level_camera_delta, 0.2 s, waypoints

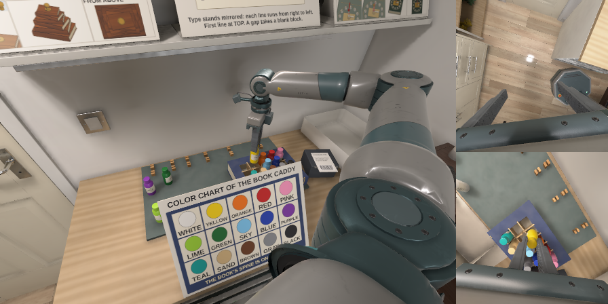R 109 524 614, 0 100 -1, 42 1 91, 23. L -656 363 -200, 0 100 0, 71 0 71, 128. Base. Head -45 42. Camera 696, 0 67 74, 100 0 0

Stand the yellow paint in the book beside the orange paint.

R500502501501500500477 L500500500 B500500500 E500500
